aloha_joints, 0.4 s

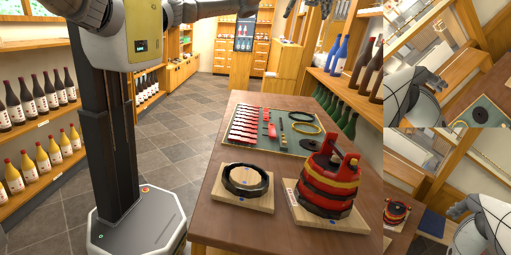R joints 72 80 -26 99 -98 99 -147, 567 -348 1357, 0 1 -100, 100 0 0, 104, tips 9 -10 133, 26 112 135, 7 113 135, -11 43 71. L joints 78 65 -44 119 72 -97 66, 637 218 1305, 0 1 -100, -100 0 0, 104, tips 9 10 133, 26 -112 135, 6 -113 135, -11 -43 71. Torso joints 801. Base. Camera 642 -738 1267, -36 83 -43, 91 42 4
[1.365, 1.142, -0.766, 2.075, 1.260, -1.686, 1.146, 1.00, 0.009, 0.010, 0.133, 0.026, -0.112, 0.135, 0.006, -0.113, 0.135, -0.011, -0.043, 0.071, 1.264, 1.400, -0.448, 1.727, -1.705, 1.727, -2.562, 1.00, 0.009, -0.010, 0.133, 0.026, 0.112, 0.135, 0.007, 0.113, 0.135, -0.011, 0.043, 0.071, 0.801, 0.000, 0.000, 0.000]

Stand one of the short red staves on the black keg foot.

[1.371, 1.133, -0.770, 2.072, 1.258, -1.691, 1.150, 1.00, 0.009, 0.010, 0.133, 0.026, -0.112, 0.135, 0.006, -0.113, 0.135, -0.011, -0.043, 0.071, 1.254, 1.407, -0.445, 1.724, -1.702, 1.719, -2.571, 1.00, 0.009, -0.010, 0.133, 0.026, 0.112, 0.135, 0.007, 0.113, 0.135, -0.011, 0.043, 0.071, 0.801, 0.001, -0.003, 0.000]
